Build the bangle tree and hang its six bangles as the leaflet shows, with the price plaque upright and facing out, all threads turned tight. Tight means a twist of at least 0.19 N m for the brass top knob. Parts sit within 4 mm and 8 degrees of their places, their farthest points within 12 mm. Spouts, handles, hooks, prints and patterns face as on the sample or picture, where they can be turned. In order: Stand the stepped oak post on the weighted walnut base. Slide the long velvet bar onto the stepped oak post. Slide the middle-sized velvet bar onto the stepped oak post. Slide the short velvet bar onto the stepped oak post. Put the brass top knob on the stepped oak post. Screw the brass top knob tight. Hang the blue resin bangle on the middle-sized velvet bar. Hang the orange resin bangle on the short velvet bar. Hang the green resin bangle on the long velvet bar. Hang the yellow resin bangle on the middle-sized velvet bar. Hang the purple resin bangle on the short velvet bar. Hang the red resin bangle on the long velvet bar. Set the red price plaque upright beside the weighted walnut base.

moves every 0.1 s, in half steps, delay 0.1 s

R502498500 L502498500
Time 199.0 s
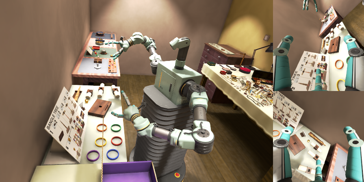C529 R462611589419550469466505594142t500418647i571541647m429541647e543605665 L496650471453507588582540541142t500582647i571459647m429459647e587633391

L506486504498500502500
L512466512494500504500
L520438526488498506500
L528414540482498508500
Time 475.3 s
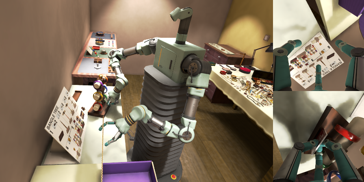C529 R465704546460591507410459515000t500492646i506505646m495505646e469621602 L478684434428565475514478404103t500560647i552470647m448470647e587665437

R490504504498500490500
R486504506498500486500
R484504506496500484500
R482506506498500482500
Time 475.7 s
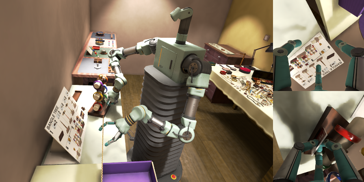C529 R464704546464593507408463515000t500492646i505505646m495505646e468619603 L478684434428565475514478404103t500560647i552470647m448470647e587665436

R482510504498500484500
R488508502498500488500
R492510500
R496508500498500496500
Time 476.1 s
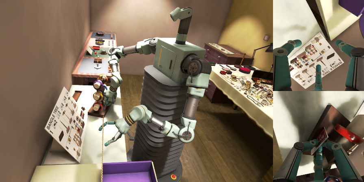C529 R462705547473596505405472516000t500492646i505506646m495505647e468616605 L478684434428565475514478404103t500560647i552470647m448470647e587665436

hold
hold
hold
hold
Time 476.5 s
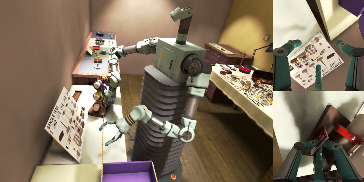C529 R462705547475597504405474516000t500492646i505506646m495505647e468616606 L478684434428565475514478404103t500560647i552470647m448470647e587665436

R500502500
R500496500
R500490500
R500486500502500502500
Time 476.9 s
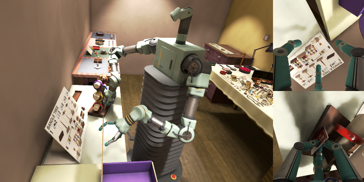C529 R462705547475597504405474516000t500492646i505506646m495505647e468616606 L478684434428565475514478404103t500560647i552470647m448470647e587665436

R506484500502500506500
R510482500504500512500
R516482498504500516500
R520482496504500518500
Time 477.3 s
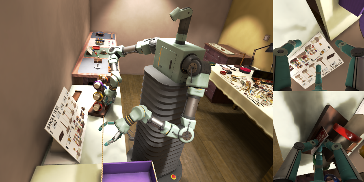C529 R462703547472596505405472516000t500492646i505505646m495505647e468616606 L478684434428565475514478404103t500560647i552470647m448470647e587665437

R520484496504500518500t500526483
R516484496502500518500
R512488496e496506484
hold
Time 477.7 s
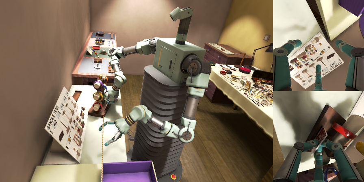C529 R464700546462592507409462515000t500492646i505505646m495505646e468618603 L478684434428565475514478404103t500560647i552470647m448470647e587665437

hold
hold
hold
R502502500502500500500
R502506500504502500500
